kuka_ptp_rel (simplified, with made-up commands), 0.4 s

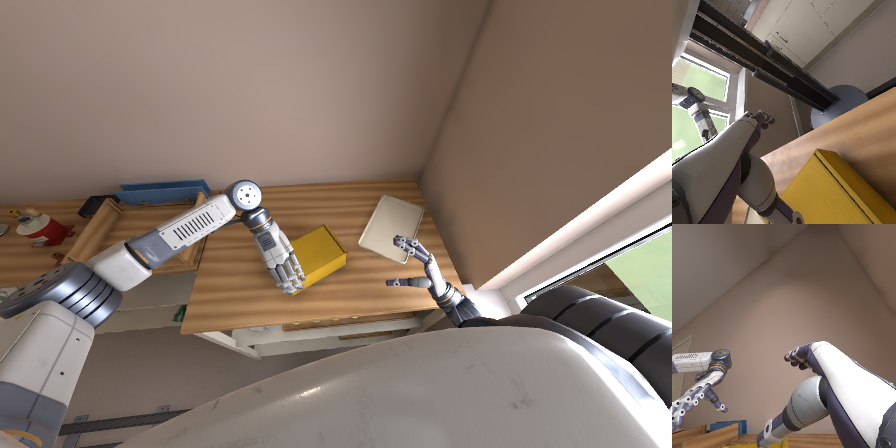R joints -39 25 7 103 -10 60 76, 328 -247 217, 56 82 -8, 51 -27 82, 96, tips 15 -12 123, 21 105 124, 4 106 126, -12 107 122, -28 103 103. L joints 62 23 -78 86 101 -91 -122, 436 26 173, 7 -27 -96, 100 7 5, 96, tips 15 37 106, 21 -130 107, 4 -130 108, -12 -131 104, -30 -123 86. Torso joints 857. Base. Head -18 53. Camera 120 -23 740, 57 -18 -80, -30 -95 0

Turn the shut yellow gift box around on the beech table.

END
